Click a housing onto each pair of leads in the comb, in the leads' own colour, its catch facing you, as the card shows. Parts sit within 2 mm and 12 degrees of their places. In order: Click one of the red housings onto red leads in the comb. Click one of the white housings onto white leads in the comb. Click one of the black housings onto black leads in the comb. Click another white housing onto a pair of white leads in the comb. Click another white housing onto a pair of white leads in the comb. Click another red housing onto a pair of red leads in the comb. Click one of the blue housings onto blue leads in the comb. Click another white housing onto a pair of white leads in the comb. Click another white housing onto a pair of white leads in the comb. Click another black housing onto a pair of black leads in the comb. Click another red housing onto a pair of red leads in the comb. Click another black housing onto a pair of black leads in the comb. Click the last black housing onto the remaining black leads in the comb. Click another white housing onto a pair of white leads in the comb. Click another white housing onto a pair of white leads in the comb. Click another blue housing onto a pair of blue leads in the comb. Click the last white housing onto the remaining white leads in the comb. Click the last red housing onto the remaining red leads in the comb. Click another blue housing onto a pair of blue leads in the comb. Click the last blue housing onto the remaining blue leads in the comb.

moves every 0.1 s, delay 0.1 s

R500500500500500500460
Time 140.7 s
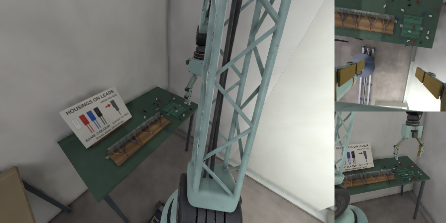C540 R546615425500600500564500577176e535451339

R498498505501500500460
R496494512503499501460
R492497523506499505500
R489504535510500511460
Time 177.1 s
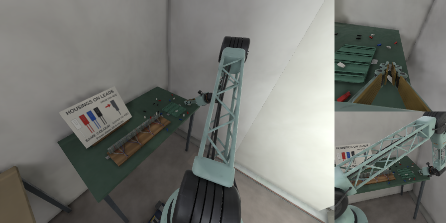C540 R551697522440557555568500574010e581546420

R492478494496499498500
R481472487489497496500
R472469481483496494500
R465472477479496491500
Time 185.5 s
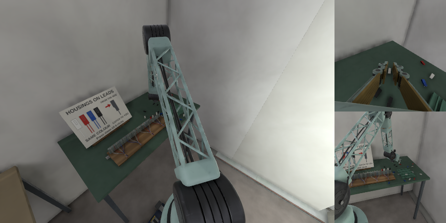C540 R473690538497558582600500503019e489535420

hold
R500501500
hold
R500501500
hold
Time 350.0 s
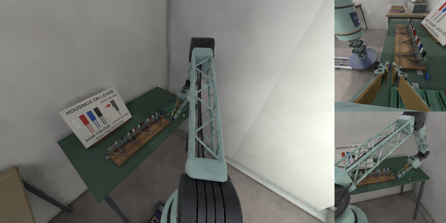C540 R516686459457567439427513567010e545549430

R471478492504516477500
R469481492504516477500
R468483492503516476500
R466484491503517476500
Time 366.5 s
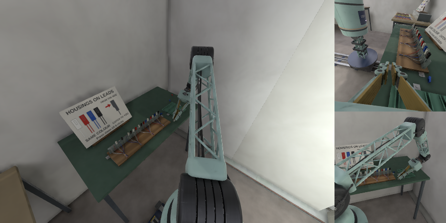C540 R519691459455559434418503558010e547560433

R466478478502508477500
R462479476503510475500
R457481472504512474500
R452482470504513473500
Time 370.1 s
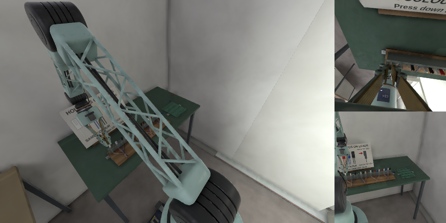C540 R403677383544582463564501577010e422515367

hold
R500505500500500501500
R500510500
R500513500
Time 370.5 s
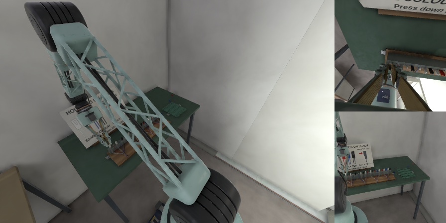C540 R403678383543582463564501577010e421515367

R500513500
R500511500
hold
hold
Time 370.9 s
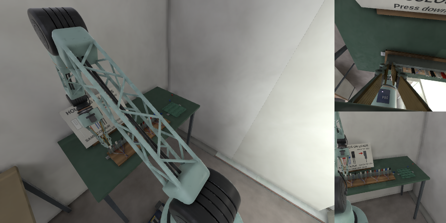C540 R403681383544581462564501577010e420518368

R500502500
R500499500
R500498500
hold
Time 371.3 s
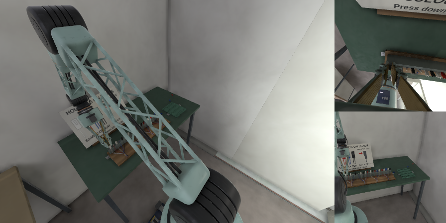C540 R403681383543582463564501577010e421517368

hold
R500498500499500499510
R500498500500500499504
hold
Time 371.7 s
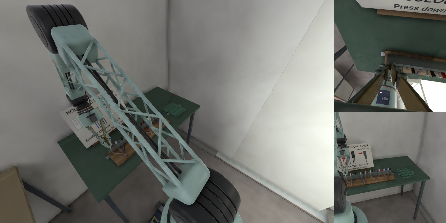C540 R403681383543582463564501577010e421516367

hold
hold
hold
R500499500
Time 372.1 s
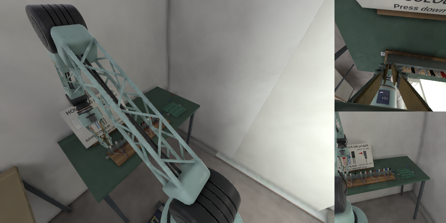C540 R403680383543582463564501577014e421516367

R500496500
R500492500
R500489500
R503487505500501500500
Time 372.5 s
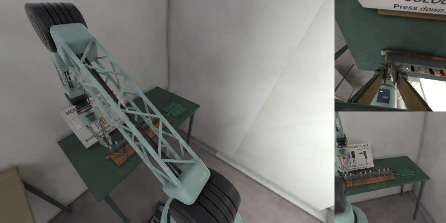C540 R403678383543582463564501577014e421515367

R510487515501504501500
R518489528503510500505
R524492538506518499500
R526494543508523497500
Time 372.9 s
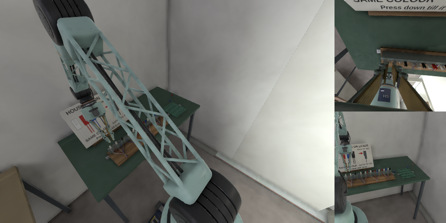C540 R408673390539584462571498570015e427511369

R528496544510526496500
R528498545510527495500
R527499545511527494500
R527501546511528494500
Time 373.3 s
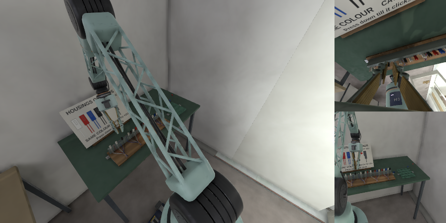C540 R419671409529587460592487538019e441509380

R527501545510528494500
R528501546510528495500
R527502547510527495500
R526502547510527495500
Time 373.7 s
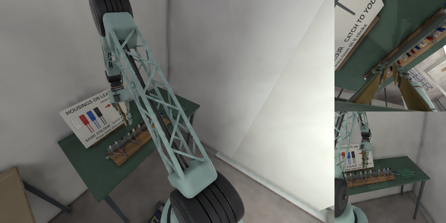C540 R431672427520590461597477496019e454510390

R527503548510528495500
R527503549510528495500
R528502549510528495500
R527504550510528496500
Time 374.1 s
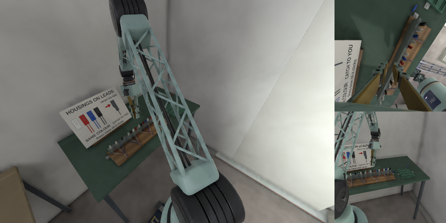C540 R442673447512593465585473455019e466512399

R528504550510528496500
R529504551509528496500
R529504552509528496500
R529504552509529497500
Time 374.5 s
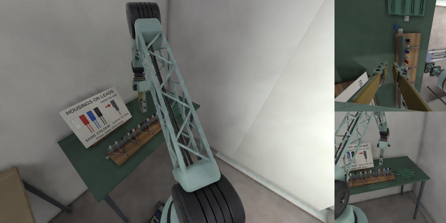C540 R453674468505596472558474423019e478515406

R529504552510529497500
R530505553510529498500
R530505553509529498500
R531505553509529499500
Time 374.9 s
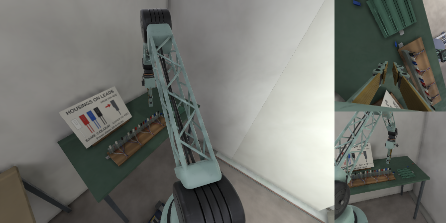C540 R466676489499598481520482404019e489521413

R531506554509529499500
R532506554509529499500
R532506554509529500500
R533507554510529500500
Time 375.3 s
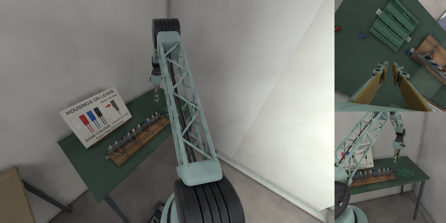C540 R479678511495599491478490403019e500529420

R533506554510529501500
R532508554509528502500
R533508554509528502500
R534509553510528503500
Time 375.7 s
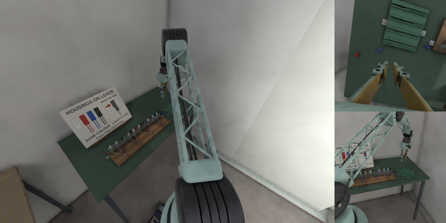C540 R493681533492600503441497419019e509539426

R534510552510528503500
R532511550509527504500
R528512545509524504500
R523512537508520503500
